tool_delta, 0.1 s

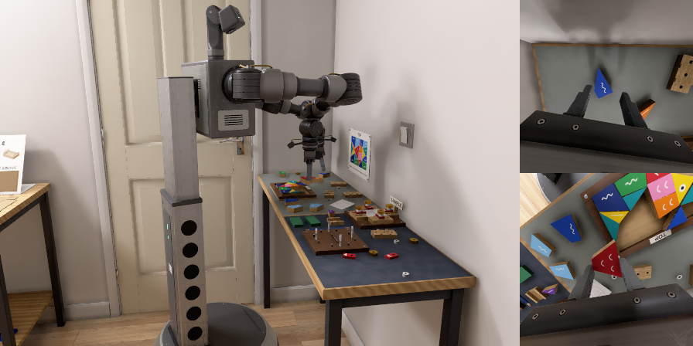R 209 418 1676, 0 100 0, 14 0 99, 46. L 330 470 2077, 20 98 -2, -9 0 -100, 51. Base. Camera 527, 0 23 97, 100 1 0

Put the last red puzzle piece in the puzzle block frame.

R529549507500500482495 L499498504501501498500 B500500500
